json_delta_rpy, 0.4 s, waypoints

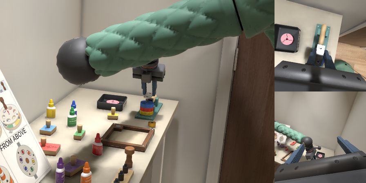R 656 -157 407, 65 76 -7, 72 -59 37, 110. L 764 -16 87, 22 -34 -91, -84 -54 0, 25. Base. Camera -376 1158 580, 69 -67 -29, -68 -73 7

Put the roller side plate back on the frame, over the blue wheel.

{"right": {"rotation": {"roll": 0.0, "pitch": -0.1, "yaw": 0.0}}, "left": {"position": {"x": -0.3, "y": 0.0, "z": -11.1}, "grip": 0.00}}
